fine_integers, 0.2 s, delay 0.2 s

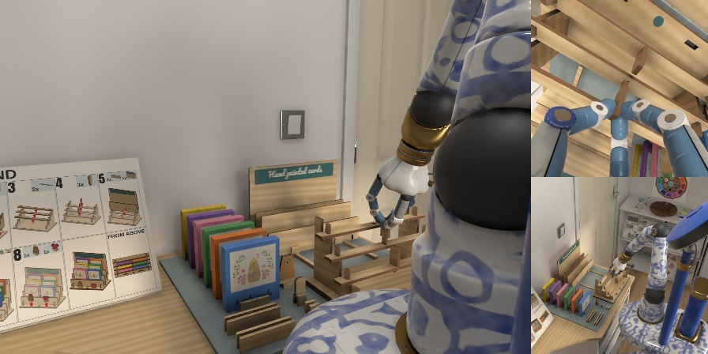R 404 -230 151, 41 -5 -91, 1 100 -5, 3, tips 0 -12 146, 6 4 145, -8 4 144. Base. Camera -114 326 382, 86 -47 -19, -48 -88 -1
40414,-23008,15066,-4,27208,-734,310,0,-1245,14644,613,426,14474,-766,418,14422,0,0,0

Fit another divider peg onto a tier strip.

40425,-23017,14279,3,27202,-728,0,0,170,13849,508,-481,14173,-542,-459,14098,3,4,0
